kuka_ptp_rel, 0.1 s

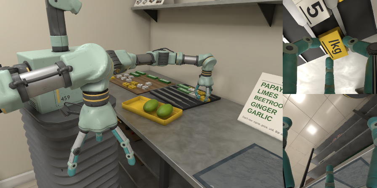R joints 100 31 -82 110 -120 123 129, 440 -110 189, 0 0 -100, 0 100 0, 142, tips 0 -82 147, 71 41 147, -71 41 147. L joints -45 85 43 57 -126 105 10, 256 775 38, -2 1 -100, 20 98 1, 47, tips 0 35 146, 24 -14 145, -26 -16 146. Torso joints 343. Base. Camera 821 -342 523, -66 66 -36, 71 71 0

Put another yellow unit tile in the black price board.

L: PTP_REL {A1 -0.81, A2 1.18, A3 -0.64, A4 2.36, A5 -2.75, A6 0.87, A7 2.76}
L: GRIP(53.3)
L: SET_thumb({thumb_x 0.0, thumb_y 1.9, thumb_z 0.1})
L: SET_index({index_x 1.3, index_y -0.7, index_z 0.0})
L: SET_middle({middle_x -1.4, middle_y -0.7, middle_z 0.0})
